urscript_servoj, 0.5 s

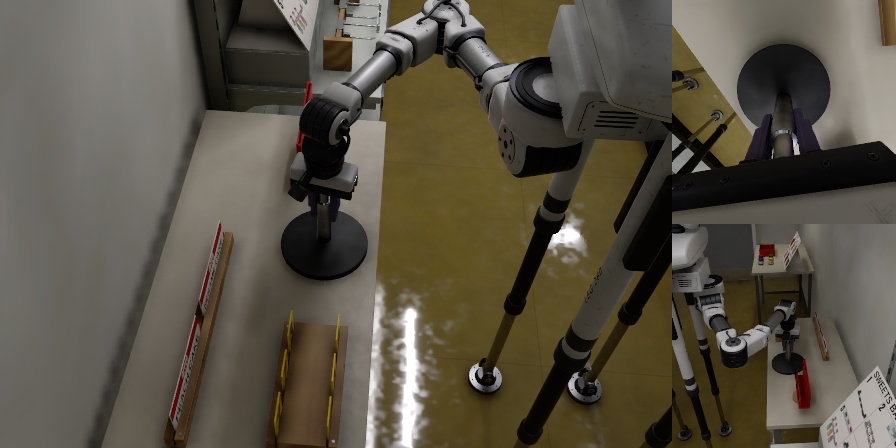R joints 75 85 -92 135 -95 92 164, 577 -39 858, 0 0 -100, 97 -23 0, 26. Torso joints 621. Base. Camera 507 809 1845, 4 -64 -77, -100 -7 1
servoj([1.3010, 1.4871, -1.6007, 2.3628, -1.6526, 1.6070, 2.8644])
rq_move(194)
set_torso([0.621])
set_base([0.000, 0.000, 0.0000])

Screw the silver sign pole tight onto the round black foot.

servoj([1.3061, 1.4832, -1.5998, 2.3605, -1.6493, 1.6032, 2.8620])
rq_move(159)
set_base([0.000, 0.000, 0.0002])
